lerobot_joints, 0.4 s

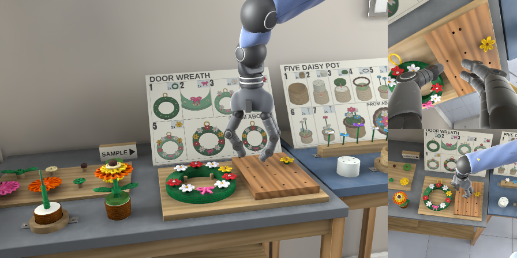R joints 118 12 -114 111 -65 20 -36, 644 72 88, -1 -2 -100, -72 -70 2, 38, tips 0 -31 176, 15 29 178, -15 30 178. Torso joints 494. Camera -99 582 442, 87 -40 -30, -43 -90 -5
{"j1.pos": 118.5, "j2.pos": 11.6, "j3.pos": -114.2, "j4.pos": 111.4, "j5.pos": -64.5, "j6.pos": 19.9, "j7.pos": -36.3, "grip.pos": 25, "thumb_x.pos": 0.0, "thumb_y.pos": -30.7, "thumb_z.pos": 176.5, "index_x.pos": 15.2, "index_y.pos": 29.2, "index_z.pos": 178.4, "middle_x.pos": -15.2, "middle_y.pos": 29.6, "middle_z.pos": 178.3, "t1.pos": 493.8}

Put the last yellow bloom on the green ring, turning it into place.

{"j1.pos": 118.1, "j2.pos": 18.5, "j3.pos": -113.8, "j4.pos": 116.9, "j5.pos": -66.3, "j6.pos": 17.7, "j7.pos": -20.2, "grip.pos": 25, "thumb_x.pos": 0.0, "thumb_y.pos": -30.1, "thumb_z.pos": 176.4, "index_x.pos": 15.2, "index_y.pos": 29.1, "index_z.pos": 178.4, "middle_x.pos": -15.2, "middle_y.pos": 29.8, "middle_z.pos": 178.2, "t1.pos": 493.6}
